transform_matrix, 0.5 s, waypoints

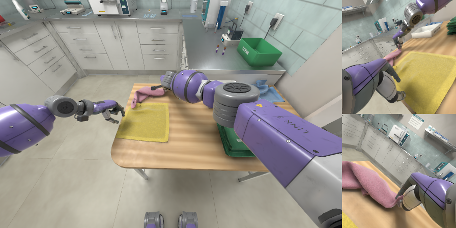R 727 40 842, 24 4 -97, 96 17 24, 0, tips 6 42 122, 17 54 125, 7 45 64, -10 42 57. L 495 252 855, -2 -24 -97, -88 47 -10, 16, tips 15 -25 124, 15 -69 125, 6 -44 74, -10 -40 66. Base. Head 0 52. Camera 161 0 1310, 62 0 -78, 0 -100 0
right matrix: -0.177 0.955 0.238 0.727 0.984 0.173 0.039 0.040 -0.004 0.241 -0.971 0.842; gripper: 0.000; thumb: 0.006 0.042 0.122; index: 0.017 0.054 0.125; middle: 0.007 0.045 0.064; ring: -0.010 0.042 0.057
left matrix: -0.476 -0.879 -0.022 0.495 -0.851 0.467 -0.242 0.252 0.223 -0.096 -0.970 0.855; gripper: 0.016; thumb: 0.015 -0.025 0.124; index: 0.015 -0.069 0.125; middle: 0.006 -0.044 0.074; ring: -0.010 -0.040 0.066
base: 0.000 0.000 0.000
head: -0.002 0.902

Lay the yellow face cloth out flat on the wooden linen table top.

right matrix: -0.177 0.955 0.237 0.728 0.984 0.172 0.038 0.040 -0.004 0.241 -0.971 0.842; gripper: 0.010; thumb: 0.016 0.031 0.124; index: 0.015 0.063 0.126; middle: 0.007 0.044 0.073; ring: -0.010 0.040 0.066
left matrix: -0.476 -0.879 -0.022 0.495 -0.851 0.467 -0.242 0.253 0.223 -0.096 -0.970 0.855; gripper: 0.017; middle: 0.006 -0.043 0.074
